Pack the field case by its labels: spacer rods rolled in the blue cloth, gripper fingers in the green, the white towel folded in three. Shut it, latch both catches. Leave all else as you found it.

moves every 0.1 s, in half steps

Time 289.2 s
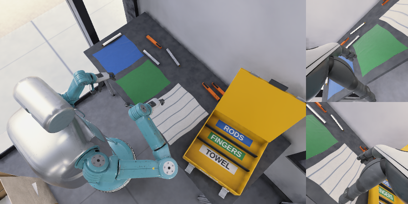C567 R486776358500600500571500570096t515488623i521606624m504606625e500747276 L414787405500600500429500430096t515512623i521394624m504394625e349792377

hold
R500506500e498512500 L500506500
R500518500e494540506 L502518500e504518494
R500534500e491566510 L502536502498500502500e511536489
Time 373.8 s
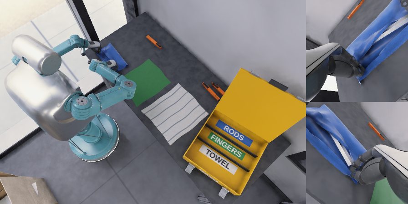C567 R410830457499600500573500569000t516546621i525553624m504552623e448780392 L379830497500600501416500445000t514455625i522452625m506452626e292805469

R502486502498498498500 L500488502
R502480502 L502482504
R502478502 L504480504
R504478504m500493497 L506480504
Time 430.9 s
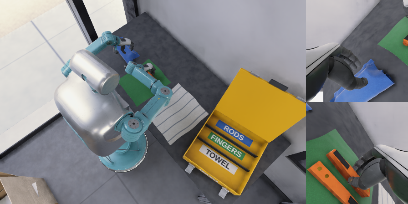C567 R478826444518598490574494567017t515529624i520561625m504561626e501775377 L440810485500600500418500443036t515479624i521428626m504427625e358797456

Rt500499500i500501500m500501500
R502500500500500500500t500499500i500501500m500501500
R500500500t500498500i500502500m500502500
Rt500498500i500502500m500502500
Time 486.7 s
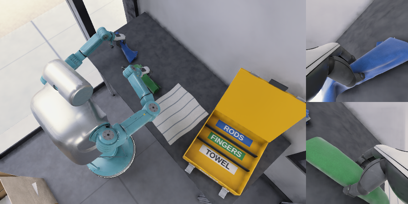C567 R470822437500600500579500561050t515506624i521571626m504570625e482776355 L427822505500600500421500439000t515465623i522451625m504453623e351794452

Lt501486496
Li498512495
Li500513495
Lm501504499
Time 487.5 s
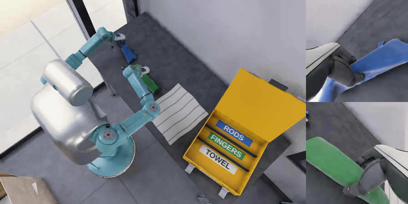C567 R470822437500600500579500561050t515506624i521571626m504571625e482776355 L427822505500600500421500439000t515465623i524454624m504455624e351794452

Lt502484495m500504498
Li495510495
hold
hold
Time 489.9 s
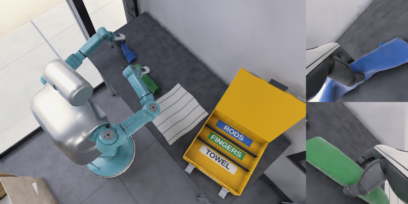C567 R470822437500600500579500561050t515506624i521571626m504571625e482776355 L427822505500600500421500439000t514466623i517451624m504455623e351794452

hold
Lm501503499
hold
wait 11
R504490502
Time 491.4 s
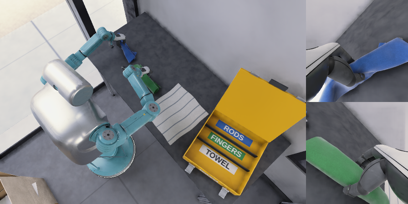C567 R470822437500600500579500561050t515506624i521571626m504571625e482776355 L427822505500600500421500439000t515466623i517451624m504455624e351794452

R510480505
R518468509
R523462511500500498500
R529464514e510472505
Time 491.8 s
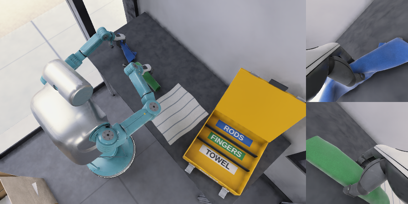C567 R473816439500600500579500561049t515506624i521570626m504571625e483773356 L427822505500600500421500439000t515466623i517451624m504455624e351794452

R531474514e510476503
R539488514502500498500e508486500
R543498515502500496500e506492498
R547504517502500496500
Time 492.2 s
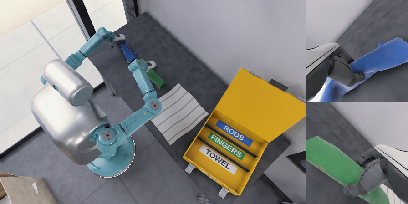C567 R482813442502600501579498561049t515506624i521571626m504571625e485769356 L427822505500600500421500439000t515466623i517451624m504455624e351794452

R547506517504498496500
R547508517
R545510517502500498500
R541514520502500498500
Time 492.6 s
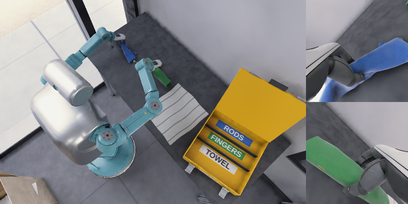C567 R492815446504600503579495561049t515506624i521571626m504571625e485769356 L427822505500600500421500439000t515466623i517451624m504455624e351794452

R539520522
R537524524
R535528526
R531530526
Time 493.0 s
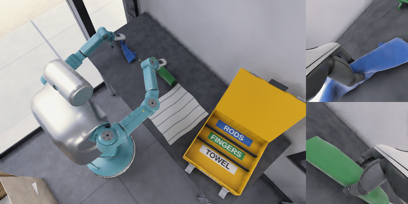C567 R500820451504600503579494561049t515506624i521570626m504571625e481769360 L427822505500600500421500439000t515466623i517451624m504455624e351794452

R531530524e470488530
R529526524e466482532
R525518521502500498500e460486534
R517514517e458492532
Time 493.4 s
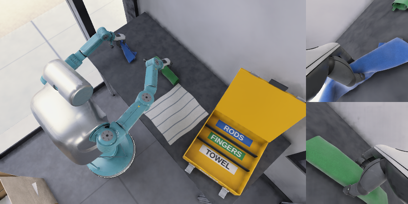C567 R506826455504600504579494561049t515506624i521570626m504571625e473766367 L427822505500600500421500439000t515466623i517451624m504455624e351794452

R513510511
hold
hold
R500500500 L500498500
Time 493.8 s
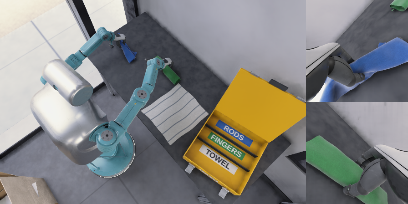C567 R508828457505600504579493561049t515506624i521570626m504571625e468765371 L427822505500600500421500439000t515466623i517451624m504455624e351794452

hold
hold
hold
hold
R500498498
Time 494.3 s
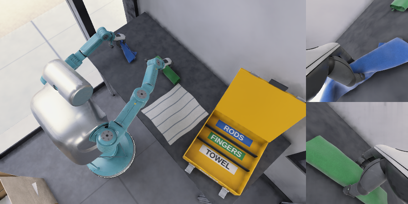C567 R508828457505600504579493561049t515506624i521570626m504571625e467765371 L427822505500600500421500439000t515466623i517451624m504455624e351794452

hold
R500498498
hold
hold
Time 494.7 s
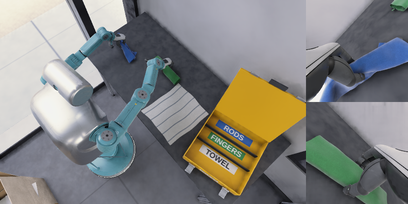C567 R508828457505600504579493561049t515506624i521570626m504571625e468765370 L427822505500600500421500439000t515466623i517451624m504455624e351794452

hold
R500500500
R500502500
R498504502498498500500
R500506502
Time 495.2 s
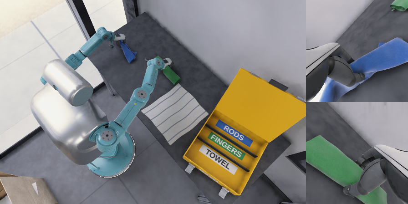C567 R508829457505600504578494562049t515506624i521570626m504571625e467765371 L427822505500600500421500439000t515466623i517451624m504455624e351794452

R500504500
R500506500
R500506498
R500498500i499486497m500493499 L500498500
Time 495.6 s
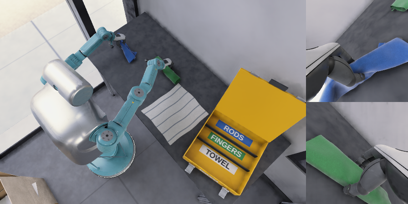C567 R508830457505600504578494562048t515507624i521570626m504570625e464765373 L427822505500600500421500439000t515466623i517451624m504455624e351794452

hold
hold
Rt501523498i499485496m501492498
hold
hold
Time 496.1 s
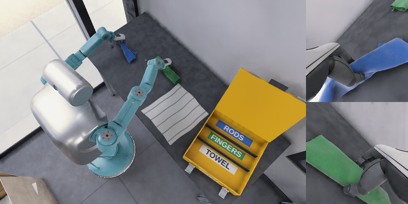C567 R508829457505600504578494562048t515508624i521570626m504570626e464765373 L427822505500600500421500439000t515466623i517451624m504455624e351794452

Ri500485496
hold
R500500500
Rt501517499i499494498m500499499
Rt501505500i500508500m500511500 L500500500
